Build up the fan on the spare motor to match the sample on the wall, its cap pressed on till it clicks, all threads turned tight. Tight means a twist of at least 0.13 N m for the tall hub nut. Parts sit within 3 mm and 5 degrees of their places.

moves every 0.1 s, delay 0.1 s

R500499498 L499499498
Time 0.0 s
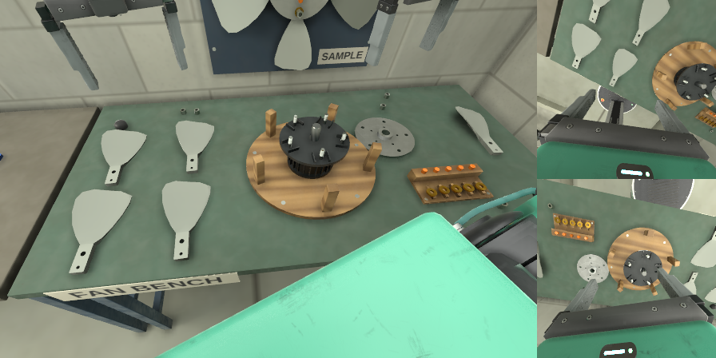C552 R553548356500600500410500456110e629509305 L452545335500600500590500543110e383503274 E474551

B501497495
B504489484
B508479468
B512469453
B514461440
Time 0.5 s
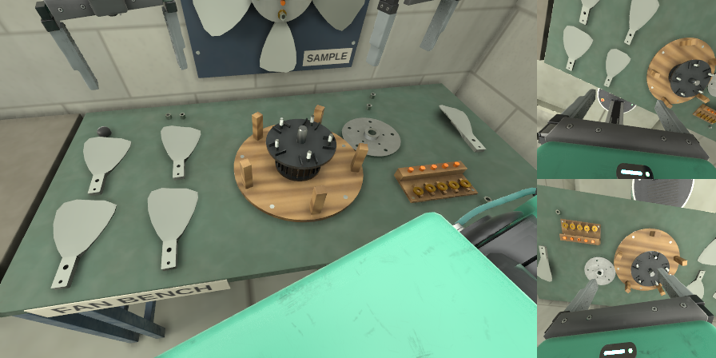C551 R553548357500600500410500456110e630509306 L452545335500600500590500543110e384503275 E474551

B515455432
B516452427
R501498497 L502498497 B516453428
B515457433
B513463443
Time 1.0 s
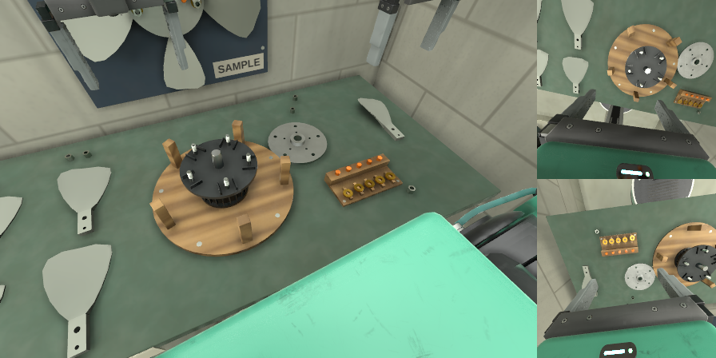C552 R553548356500600499410499456110e629509305 L453545335499600500590501543110e382503273 E474551

B510471455
B507481470
B503491487
hold
hold
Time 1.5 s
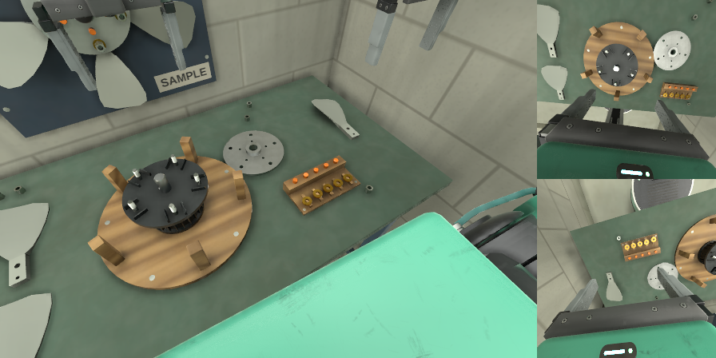C552 R552548356500600500410500456110e628508305 L452545334499600500590501543110e381503273 E474551

hold
hold
hold
hold
hold
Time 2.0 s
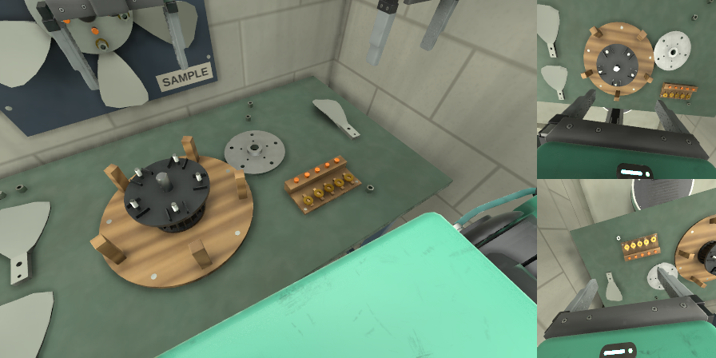C552 R553548356500600500410500456110e629509305 L452545335499600500590501543110e382503274 E474551

hold
hold
hold
E509500
E532498
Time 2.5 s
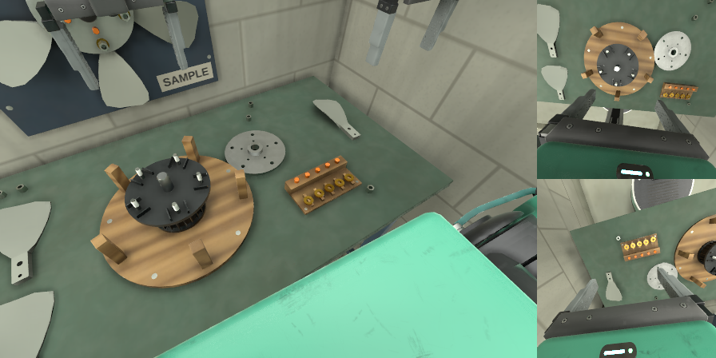C552 R553548356500600500410500456110e629509305 L453545335500600500590501543110e383503274 E474551

E564496
E591495
E600495
E586496
E555497
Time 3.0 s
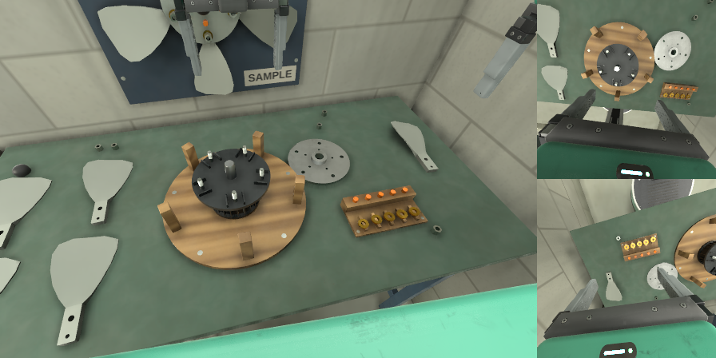C550 R598549323500600500400500496110e647509246 L497545344499600500600501503110e409503316 E497550

hold
hold
hold
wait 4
R500499499500501500500
R502499499500503500500
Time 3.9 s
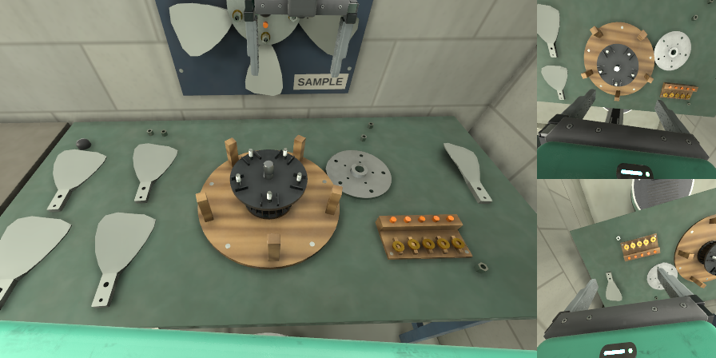C550 R606549313500600500400500505110e648509231 L508545343499600500600501494110e417504324 E503550

R505500499501506501500
R508501498501509501500e502504495
R512503498501513501500e502505493
R515503499501516502500e503507492
R517505499502519503500e504510491
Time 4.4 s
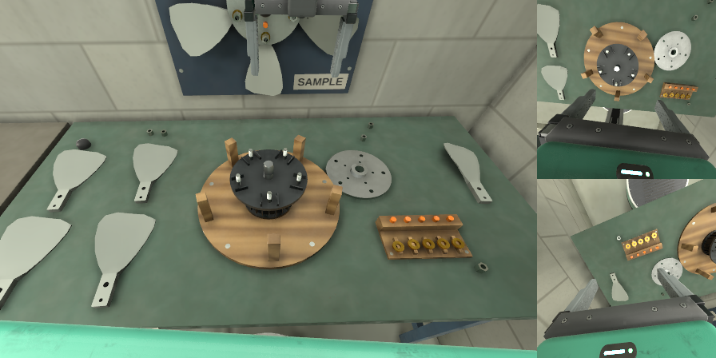C550 R610550313498600501402498521110e649512228 L508545343500600500600500494110e417504324 E503550

R520506499502522503500e505512490
R521508498501524503500e505513491
R523511498500526504500e506516490
R524513499500527504500e506518490
R524515499500529505500e506520491
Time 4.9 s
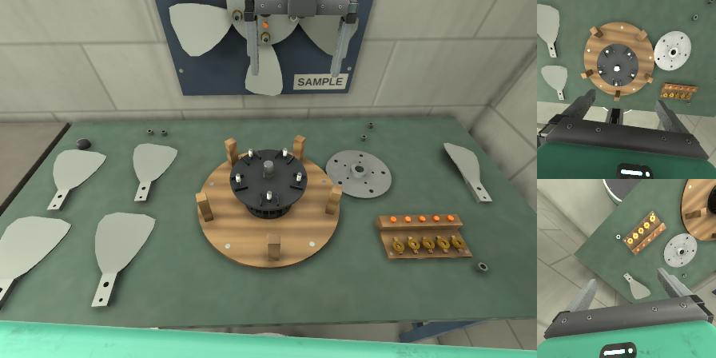C550 R622555313492600505420491559110e652521222 L508545343500600500600500494110e417504324 E503550

R524518500499531505500e507523492
R523521501499532506500e506522494
R521524502498533506500e506524497
R519525503497533507500e507528500
R517527505496533507500e507530504
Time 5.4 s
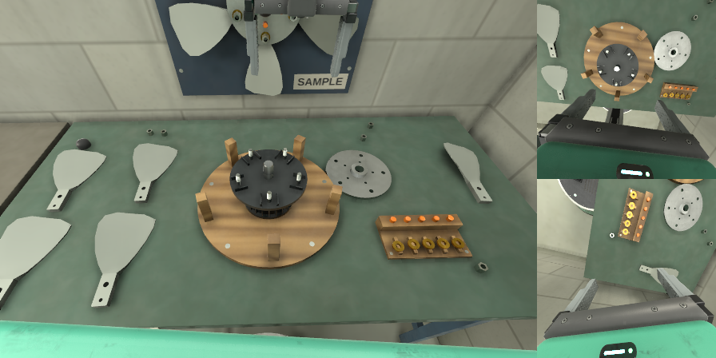C550 R634566314485599509466487593110e655534219 L508545343500600500600500494110e417503324 E503550

R514529507495533507500e506528507
R511531509494532506500e505527510
R508530512493531505500e505526513
R505530513493531505500e505526516
R502529515493531504500e505524518
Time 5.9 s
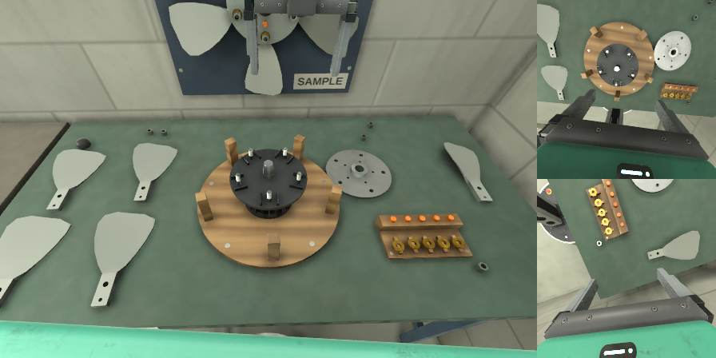C550 R641582319479597509525497597110e658547223 L508545343500600500600500494110e417503324 E503550

R500527516492529503500e503521520
R498526517492528502500
R497524518492527501500
R497521518492527500500e500513524
R496519518493525499500e500508524 Le502499500
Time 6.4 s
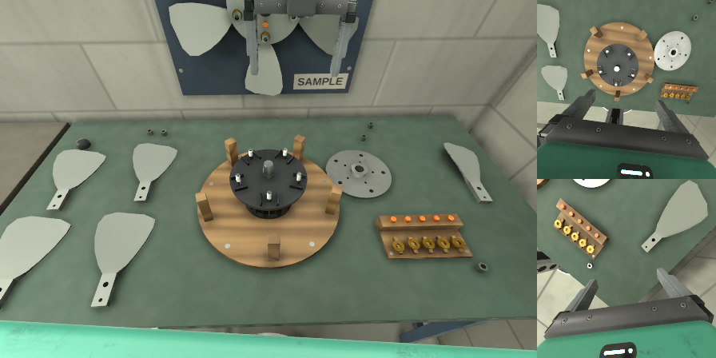C550 R640596328479597506569511571110e659555233 L508545343500600500600500494110e417503324 E503550

R496516517494524497500e500505523
R496513519494525496500e498501525 Le501501500
R496511518494523496500e499499525
R499509515495520495500e498497521 Le502501501
R499507513496519495500e499497519
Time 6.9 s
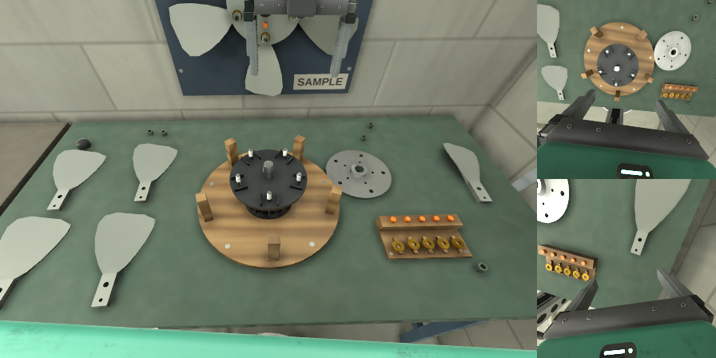C550 R639604338486599502593513535110e658556244 L507546343499600500600501494110e417503323 E503550

R500504512497517495500e498495517 Le503501501
R500503510498515495500e496494515
R501501509499514495500e497494513
R502500507499512495500e497494513
R502499506499510496500e498496510
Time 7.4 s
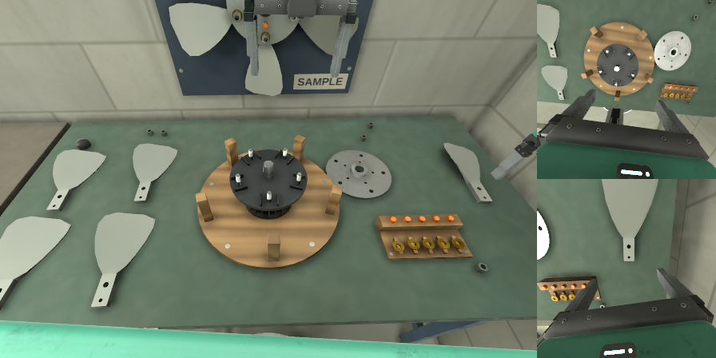C550 R640606344495600501600505507110e657553251 L508545343499600500600501494110e417503323 E503550

R501498505499508497500e498496508
R501499503500506498500e498496507
R500498502500504498500
R500498500
hold
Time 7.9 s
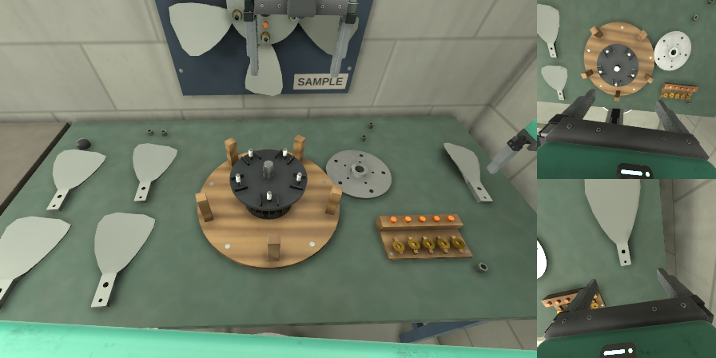C550 R641606346500600500600500495110e656551253 L508545343499600500600501494110e417503323 E503550

hold
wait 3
R498498498
hold
R498498498
R498498499
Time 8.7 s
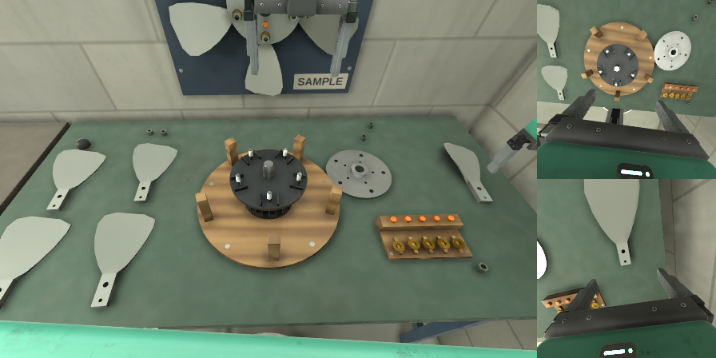C550 R641606346500600500600500495110e656551253 L508545343499600500600501494110e417503323 E503550

hold
R499500500500500500471 L496500499
R499511502 L480506496
R499525504500500500460 L461513493
R499533506500501499471 L449517492
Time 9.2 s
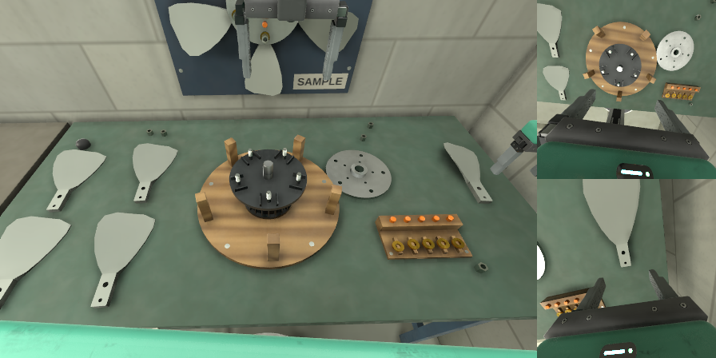C550 R641611347500600500600500495060e656552254 L500548342499600500600501494110e409505323 E503550

R499533506 L447517492
R499521504 L448517492e453515488
R500507500 L450517491e454514484
R500499499 L449517491e454517482
L448517491e455520480
